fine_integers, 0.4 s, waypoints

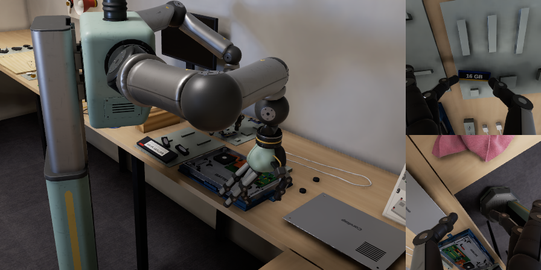R 354 -381 960, 0 -1 -100, -100 0 0, 59, tips 0 -39 145, 23 102 129, 0 38 146, -23 103 129. L 519 324 819, 1 -1 -100, 97 26 0, 56, tips 0 38 145, 23 -103 129, 0 -35 147, -23 -103 129. Base. Camera -43 -1178 1532, 26 87 -42, 96 -28 2
35436,-38071,96001,22116,-22208,97,5933,0,-3928,14451,2303,10245,12929,0,3775,14637,-2303,10261,12904,51908,32420,81902,19089,24796,-95,5560,0,3804,14462,2303,-10273,12881,0,-3526,14665,-2303,-10273,12882,0,0,0

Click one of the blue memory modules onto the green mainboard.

35410,-38062,96015,22109,-22202,106,6062,0,-3964,14452,2303,10235,12946,0,3809,14641,-2303,10225,12949,51861,32498,81188,19080,24783,-96,5543,0,3794,14501,2303,-10268,12872,0,-3515,14691,-2303,-10268,12872,-2,-2,-1
